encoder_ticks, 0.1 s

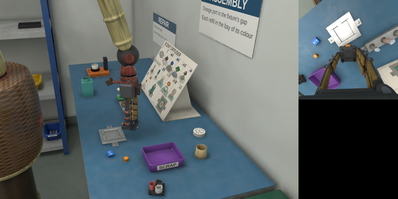R joints -4 32 34 96 0 17 22, 542 36 78, 1 0 -100, 31 95 0, 57. Torso joints 366. Base. Camera 505 -951 670, 10 89 -45, 99 -11 1
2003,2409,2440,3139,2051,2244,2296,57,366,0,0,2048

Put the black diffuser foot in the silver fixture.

1985,2374,2476,3199,2039,2183,2097,52,366,0,0,2048
